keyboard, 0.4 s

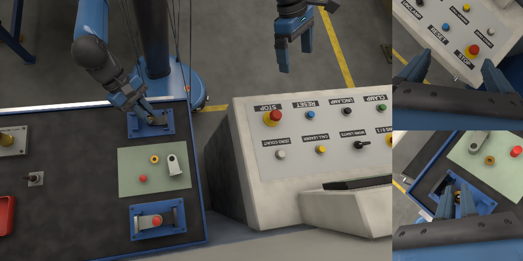R -78 599 219, 54 74 -40, -59 0 -80, 15. L 333 482 368, 44 76 -47, -73 0 -68, 94. Base. Camera 676, 10 95 29, 99 -10 0

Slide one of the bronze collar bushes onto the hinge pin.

R> f10 x15
